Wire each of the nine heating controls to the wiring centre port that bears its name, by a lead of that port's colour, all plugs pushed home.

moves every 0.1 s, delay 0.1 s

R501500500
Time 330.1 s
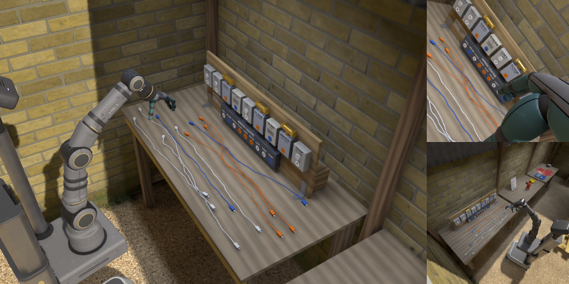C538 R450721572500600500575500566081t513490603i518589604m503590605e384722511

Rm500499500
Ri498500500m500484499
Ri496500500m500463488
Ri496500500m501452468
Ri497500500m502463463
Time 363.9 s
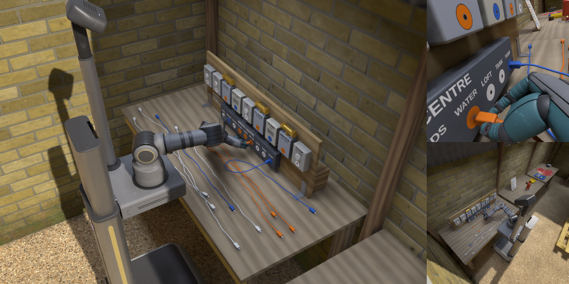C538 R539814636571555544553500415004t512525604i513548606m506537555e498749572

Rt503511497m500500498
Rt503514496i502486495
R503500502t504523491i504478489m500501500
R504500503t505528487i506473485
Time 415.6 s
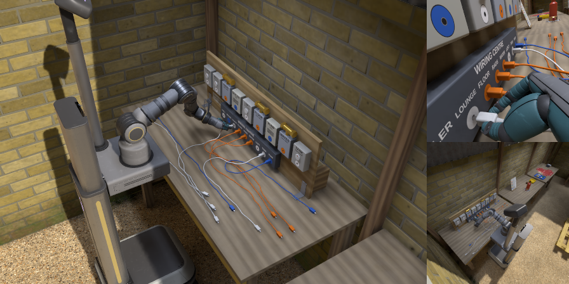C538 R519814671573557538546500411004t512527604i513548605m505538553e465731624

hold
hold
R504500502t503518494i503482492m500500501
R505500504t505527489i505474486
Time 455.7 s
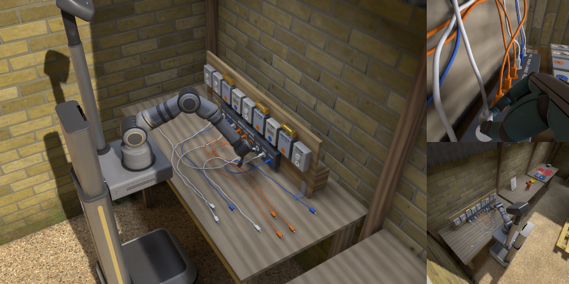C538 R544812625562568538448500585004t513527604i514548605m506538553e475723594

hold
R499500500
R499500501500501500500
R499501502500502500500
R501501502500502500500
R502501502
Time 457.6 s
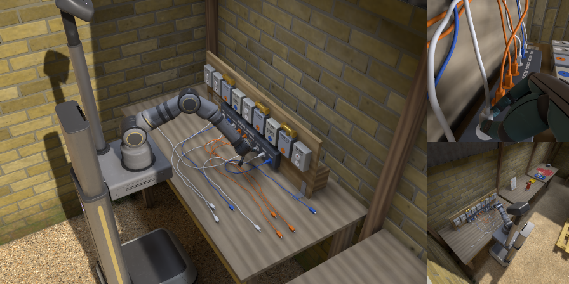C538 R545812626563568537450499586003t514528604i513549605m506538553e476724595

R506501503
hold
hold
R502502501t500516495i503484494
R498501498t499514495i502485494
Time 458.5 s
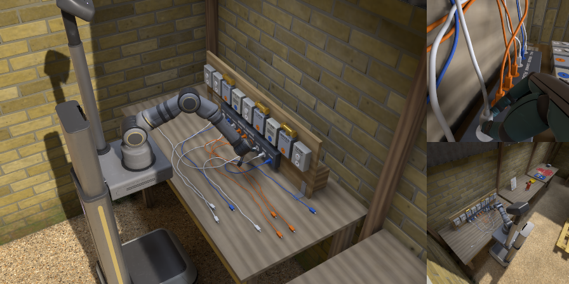C538 R544812625563568537450500586003t512527604i514549606m506538553e475722595

R495499496t502511497
Ri500489496
hold
Rt503511497
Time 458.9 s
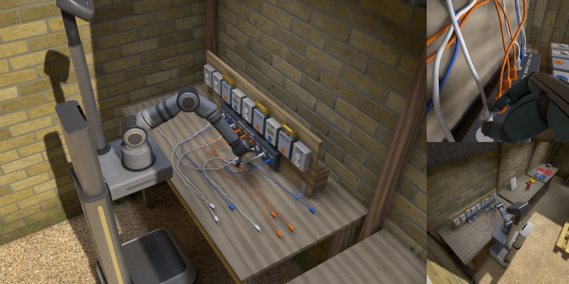C538 R542812624563568537450500586004t512527604i514549605m506538553e474721594

hold
hold
hold
hold
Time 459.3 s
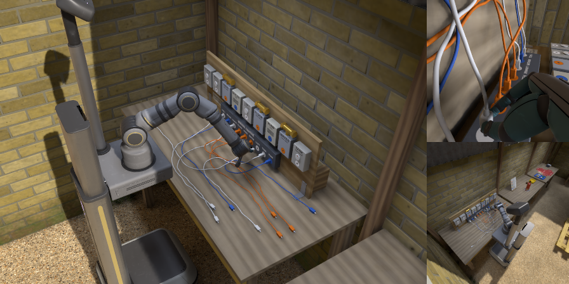C538 R542812624563568537450500586004t513527604i513549606m506538553e474722594

R502501502
R505502504500499500500
R506501504
R505500503
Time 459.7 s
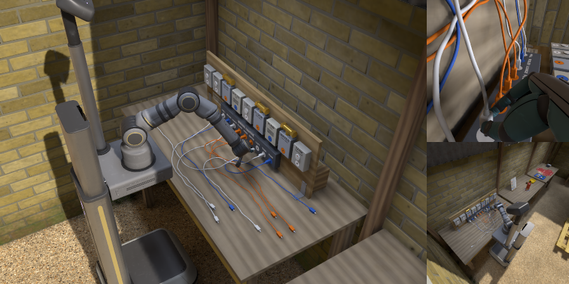C538 R543813625563568538449500586004t513527604i513549606m506538553e475723595

R504500502
R504500502
R504500502
R504499502
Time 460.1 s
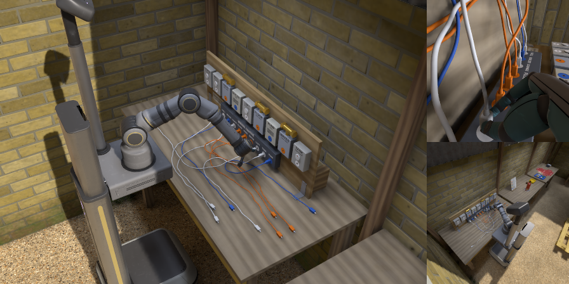C538 R545813626563568538449500586004t513527604i513549606m506538553e475724595

hold
hold
R503500501
hold
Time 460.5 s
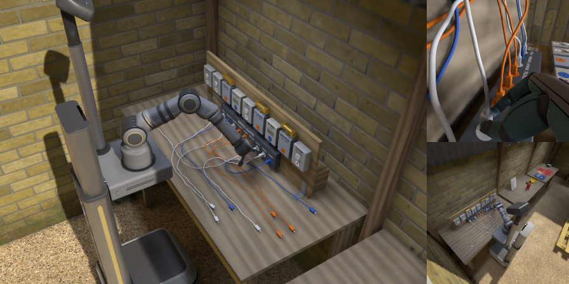C538 R545812626563568538449500586004t514527604i513549605m506538553e475724595

hold
Rt500513496i502487495
R504501502t500517494i503482492
R506501502t501518493
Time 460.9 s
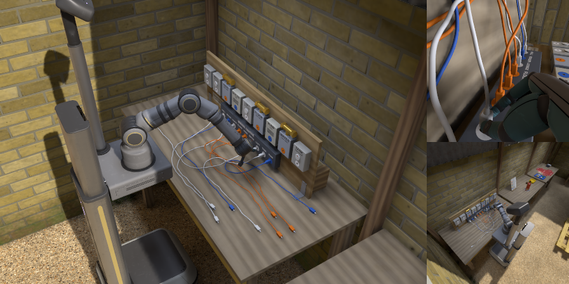C538 R545812626563568538449500586004t514527604i513548605m506538553e476724595

R506501503t501519493i502481492
hold
hold
R504501504500500499500t504517494
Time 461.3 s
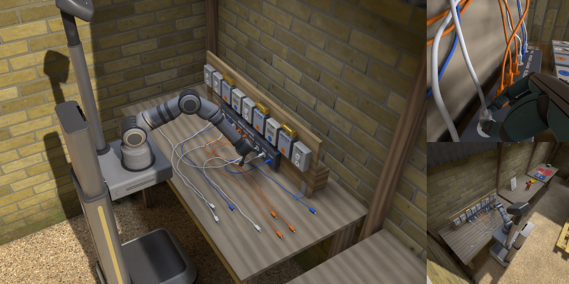C538 R546812626563568538449500586002t512528604i515548606m506538553e476725595

hold
hold
hold
R506500503t502521492i504478490
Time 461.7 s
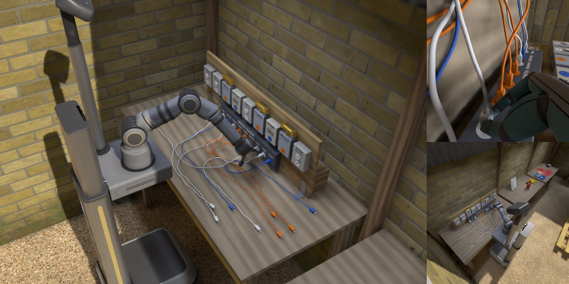C538 R546813626563568538449500586003t514528604i513548605m506538553e476725595

R508500504t503526488i506473485
R509501505t503527488i506472485
R510501505
Rt501527488
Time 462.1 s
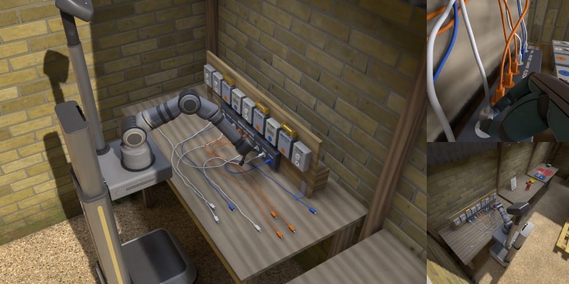C538 R546812627563568538449500586002t516528604i513548605m506538553e476725595

hold
hold
R506503501t499514495i503485494
R502504499501501499500t500499500i500499500
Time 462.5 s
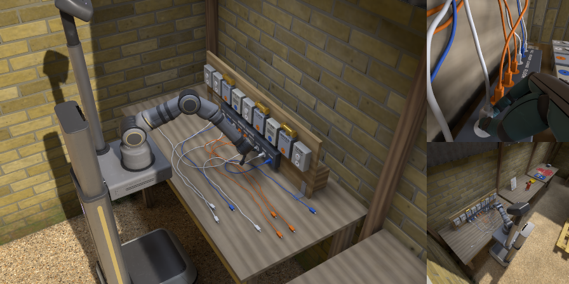C538 R546812627563568538449500586002t517528604i514548605m506538553e476725595

R498505496501501498500i500501500
R493506494501501497500t500498500i499501500
R489505492501501497500t500499500i499501500
R487504491502501498500t500498500i499501500
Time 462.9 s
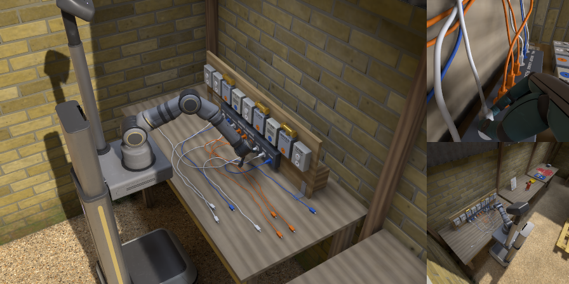C538 R545814625565566538450500586006t517526604i513552606m506538553e476724594

R491501493t499495500i500506499m500499504
R496500497t497496500i500506499m500499503
Rt497498500i500505499m500499507
Rt497500500i500501500m500500504
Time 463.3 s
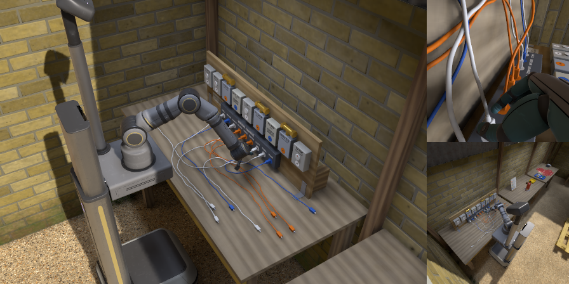C538 R542814624566564538450499587012t516522604i513556605m506537556e475723593

Rm499500505
R500500500t499503500m499500504
R500502500t499504500i500496500
R499504500i500496500
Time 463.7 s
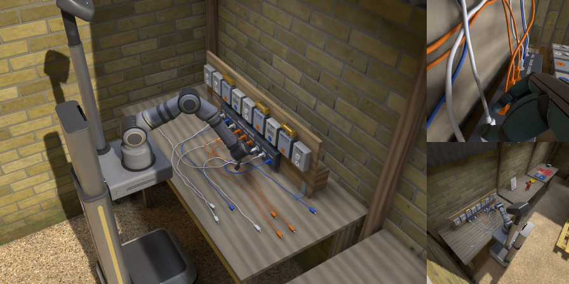C538 R542814624566564538450500587009t513524604i513556605m505536562e475723593

Rt499503500i500495500
Rt500503500i500495500
R501500501t500503500i500495500
R502500501t500503500i500495500
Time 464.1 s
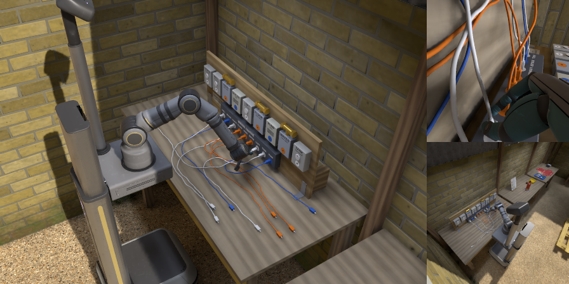C538 R542815624566564538450500587003t513528604i513550605m505536562e476724593

R504498502t500503500
R504496501t500503500
R505495502t500503499i501496498m500500499
R507495503500500499500t500506498i501492497m500500498
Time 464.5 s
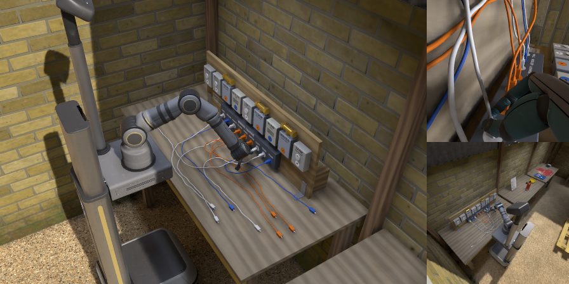C538 R543815624566565538450500587000t513530604i514547605m505536562e476724594

R508496504t500509497i502490496m500500497
R510497504
R511499505m500500497
R512500505
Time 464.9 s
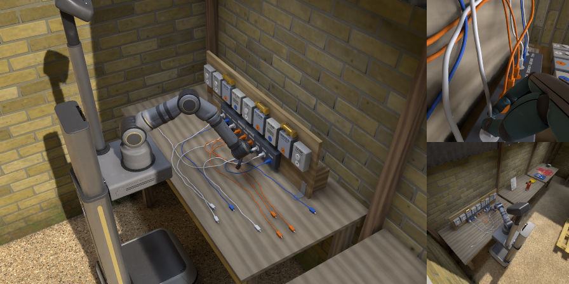C538 R543814624566565538450500586000t514530604i515545605m505537559e476724594

Rm501500497
hold
R509500503
Rm500500497
hold
Re501504505
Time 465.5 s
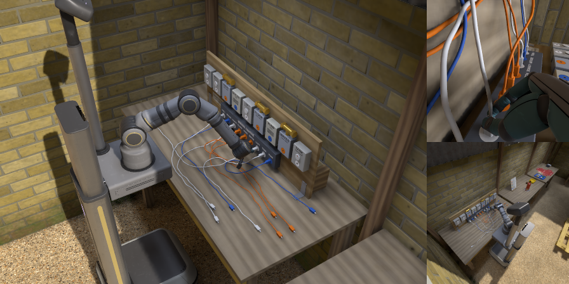C538 R544814625566565539449500586000t514531604i515546605m506537556e476725594

Re500506513
Rm500501499e499509521
Re498512526
Re498515527
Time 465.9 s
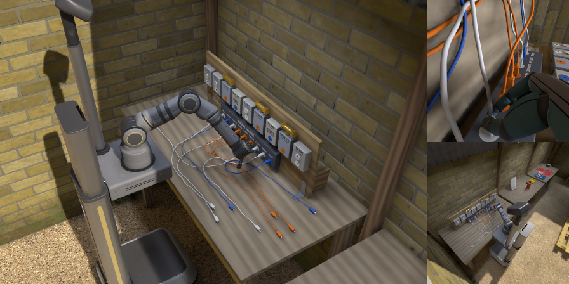C538 R544814625566565539449500586000t515531604i515546605m506537554e476726598

R508500503e497515526
R504500501t499500499i500499499m500500501e497509518
R500500499t498487501i498513501m500499506
R498500498t498478501i498523501m500499507
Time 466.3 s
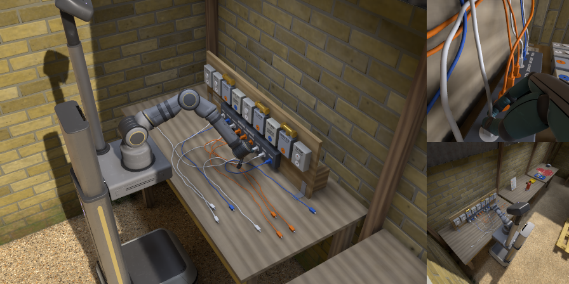C538 R544814625566565539450500586000t515531604i515547605m506538554e474730607

R495498497t498476501i497525501m500500505
R489492493t500485500i499517499m500500505
R483484491i500506499
R474477491501501503500t500498500
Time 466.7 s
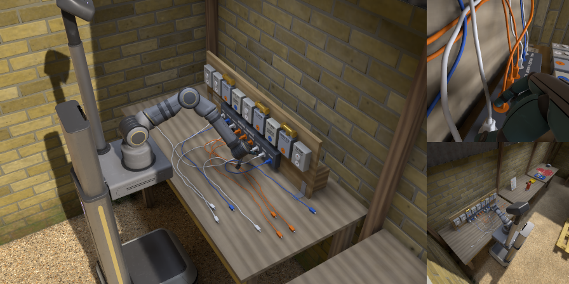C538 R542812623567564538450500587033t513509605i513571605m506537561e472726607

R467476496502503506500
R463481507503506511500
R462489518504508515500
R463495526505509518500
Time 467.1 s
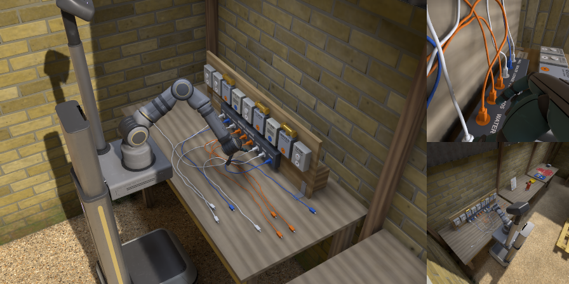C538 R531805622564568537454495589034t513507605i513571605m506536563e467717608

R466498529505510518500
R467500530505510518500e480487509
R467500530505510518500e481488508
R467501529505510518500e482489506
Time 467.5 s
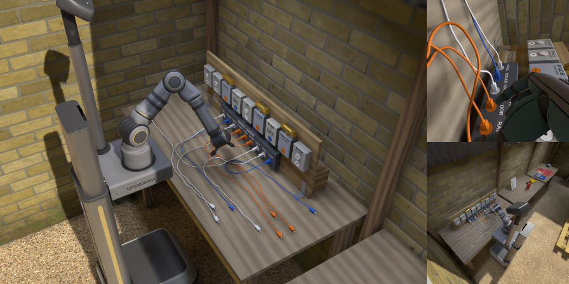C538 R515804634550580534470479593034t513507605i513571605m506536563e457709612

R468500529505510518500e484489504
R468500529506510518500
R468500529506510518500
R467500529505510519500
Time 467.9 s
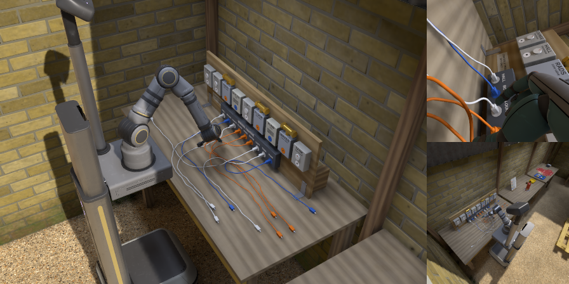C538 R502805644535588534489468594034t513507605i513571605m506536563e451704613

R467500529505509519500
R468500529505509518500
R468501528506510518500
R468501528505510518500
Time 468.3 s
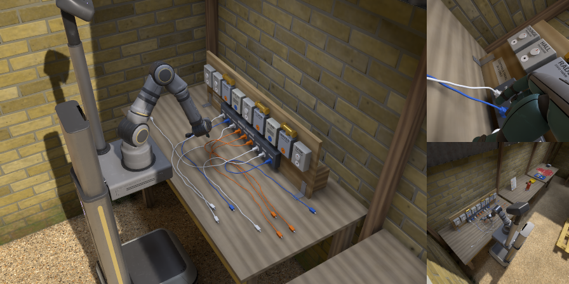C538 R489805655517592536510462592034t513507605i513571605m506536563e446702613

R468501528505510518500
R468501529505510518500
R467501528506510518500
R466501527506510518500e489501509
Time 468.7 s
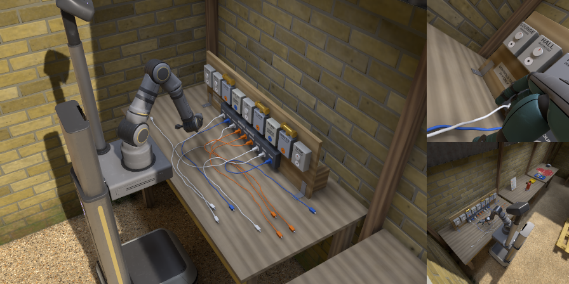C538 R476806666500591541531461587034t513507605i513571605m506536563e442701615

R466501527505510518500
R465502527505510518500
R464502526505510518500
R462502525505510518500
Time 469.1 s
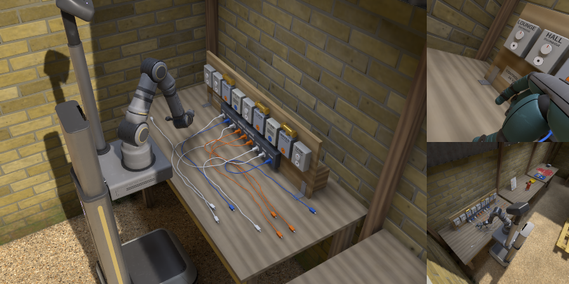C538 R464806675487588546548465580034t513507605i513571605m506536563e439701618

R460501524505510518500
R458501522505510518500
R456503521506510518500
R457506520506510518500
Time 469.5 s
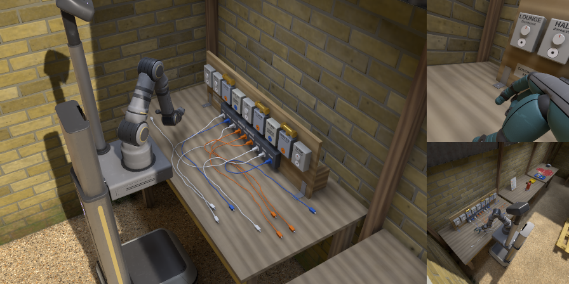C538 R446807686472579555568475569034t513507605i513571605m506536563e434703622

R461510520505510517500
R468517521505510518500e494521524
R474524521505510518500
R473528515505509516500
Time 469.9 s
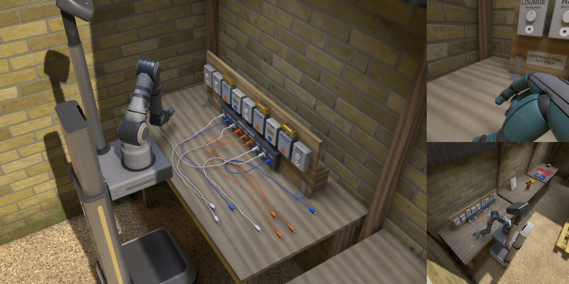C538 R431811694463567564580489558034t513507605i513571605m506536563e432710631

R469526507504508514500
R468517497503505509500
R473508491
R483502490
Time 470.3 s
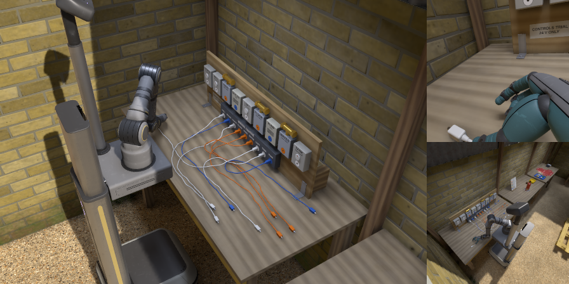C538 R420819696459558571586499550034t513507605i513571605m506536563e430719638

hold
hold
R501499500
hold
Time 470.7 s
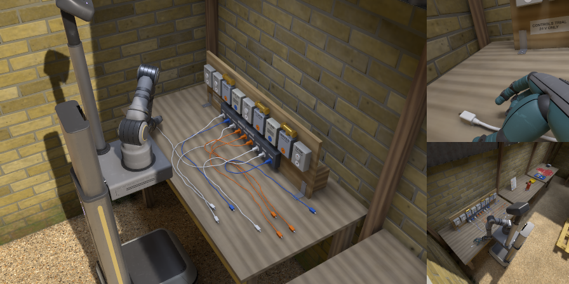C538 R417820694459558571586500550034t513507605i513571605m506536563e429719638

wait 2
R499501507500505501500t500504500i500494501
R496503515500509501500
R493505522500511500500t500504500i500495500
R493507523500511500500t500504500i500495500
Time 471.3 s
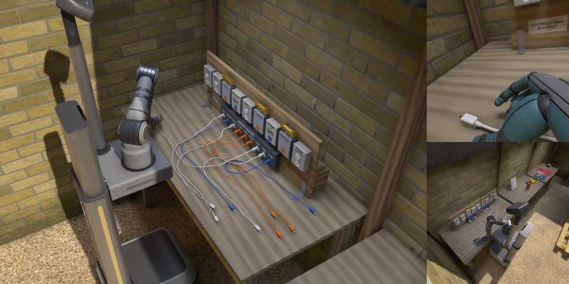C538 R416820697462557573589500546030t513510605i513567606m506536563e428720639

R494510519500508500500t500504500i500494500
R496511514500505500500t500504500i500495500
R498510508t500504500i500494500
R500508503500501500500t500505500i500494500
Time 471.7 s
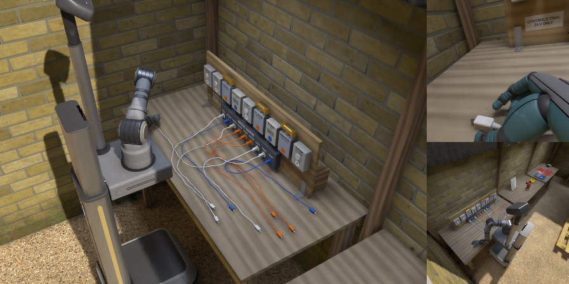C538 R414824705471558576594500535022t513514605i513561606m506536563e424727642

R501505500t500505500i500494500
Rt500505500i500494500
Rt500505500i500493500
Rt499506500i500493500
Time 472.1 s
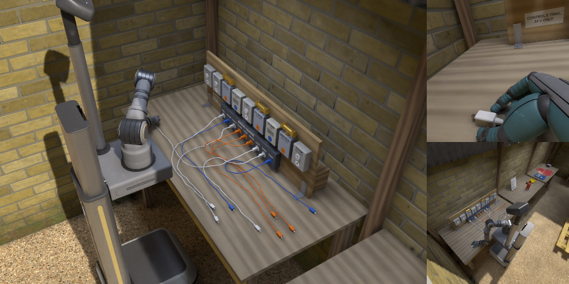C538 R414826706471558577594500535013t513520605i513554606m506536563e424728643

Rt500506500i501493500
Rt500506500i501493500
R501496500
R500492500t500505499i501494498m500500499
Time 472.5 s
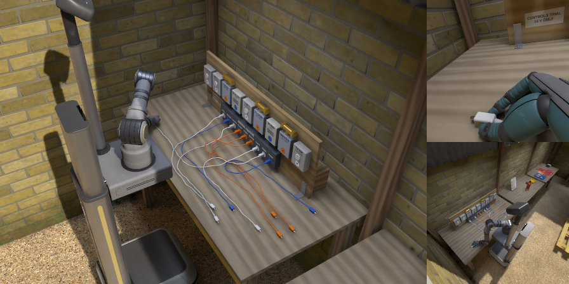C538 R414826706471558577594500535006t513524605i513548606m506536563e424728643

R500486500t500509497i501490496m500500497
R501481499t501513496i502488495
R501477499t501509497i502492497m500500497
R501477499t501506498i501495498m500500497
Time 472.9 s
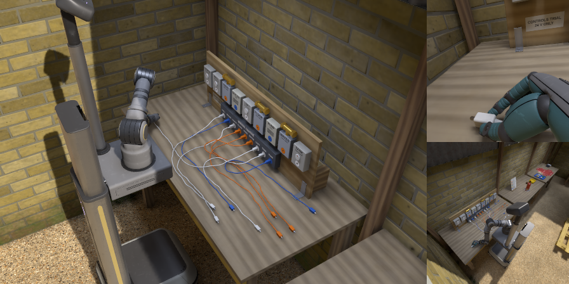C538 R414821706471558577594500535004t513525605i514547606m506537560e424722640

R501484500
R501492500m500500497
hold
hold
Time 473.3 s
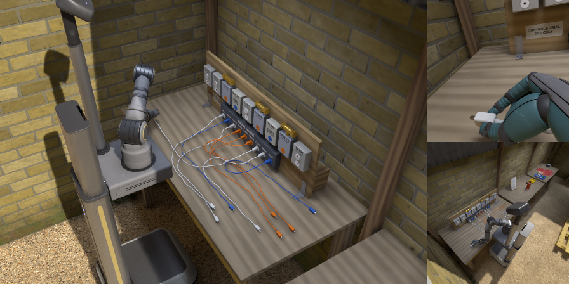C538 R414816706472558577594500535005t513525604i514547606m506537557e424719638

R506489497500503500500
R513477495500507500500
R522462491500512500500
R527454489500515500500
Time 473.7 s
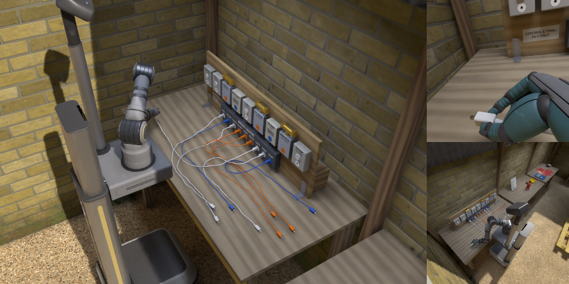C538 R417810705476558578595500530005t513525604i514547606m506537556e425712634

R532449487500517500500i501493498
R534449486499518501500t501507498
R538452483499519501500t501508498i501491497m500501499
R541457479499519500500t501509498i501490497m500501498
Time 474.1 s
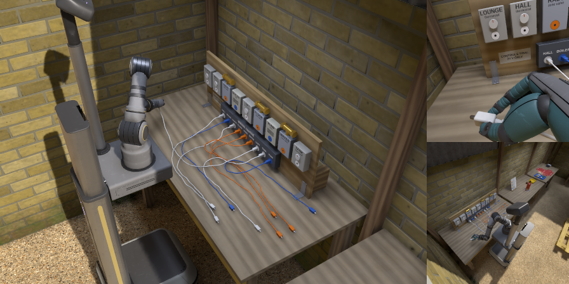C538 R429792700493558581600501508005t513525604i514547606m506537556e424699620

R545466474499520500500t501510497i502489496
R549475469499520500500t501511497i502488496m500500498
R550485466499519500500
R551491464500519500500t501512497
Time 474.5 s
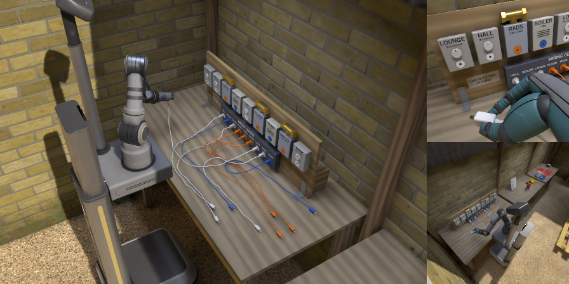C538 R446780690513559580599501483005t513525604i513547606m506538554e424692608

R552497463500518500500m500500499
R552499462499518500500t501511497i502490496
R551500462499518500500t501507498i501493497
R551500462499518500500t501505499i501495498m500500501
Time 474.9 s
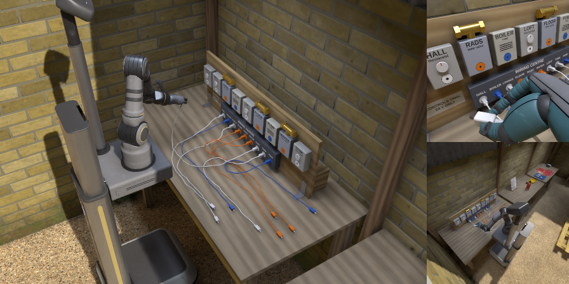C538 R466779677531560574592501461005t513525604i514547606m506538553e425690603

R551499463499517500500t501506499i501494498m500500502
R551499463499517500500t500505499i501494498
R551500463499518500500m500500502
R551500463500518500500
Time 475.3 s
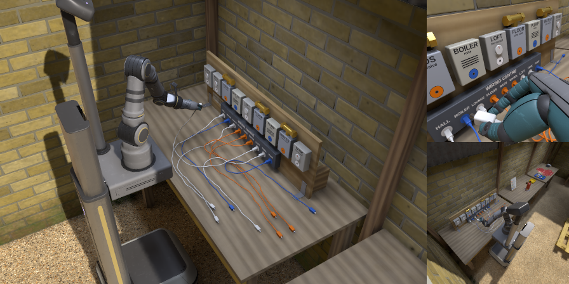C538 R484779665544560566583501444005t514524605i514547606m506538554e427690601

R551500464500518500500
R551500465499517500500
R551503472499517500500
R550505480499516500500
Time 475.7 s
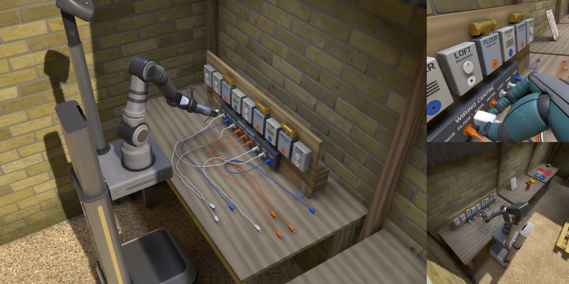C538 R506779649559561552566500425005t514524605i513547606m506538556e434692603

R547509490499515500500t500507498
R544510496500513500500t500508498i501493498
R538510501500511500500t500509497i501492497m500500499
R531509503500509500500t500510498i501490497m500500498
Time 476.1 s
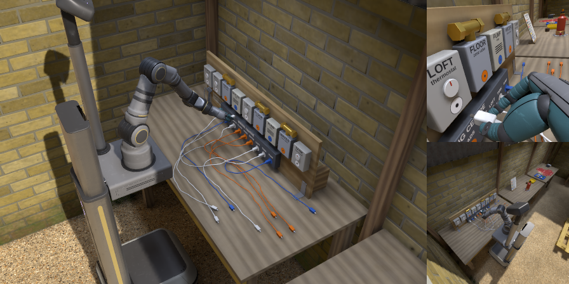C538 R523782646568562540550500414005t514525605i513547606m506538556e444699610

R519506503500506500500t500508498i501491497
Rt500505499i501494498
Rm500500501
hold
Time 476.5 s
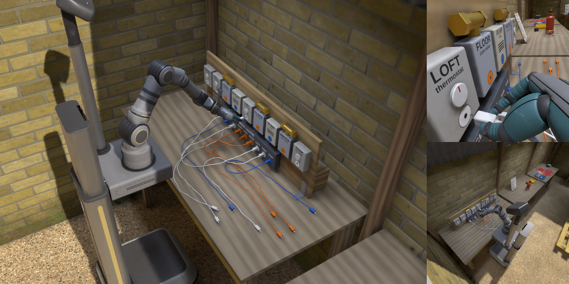C538 R530784647571562535544500410005t513524605i513547606m506538554e447702612

hold
R501499500499498502500
R502498500497496505500
R503498500496495506500
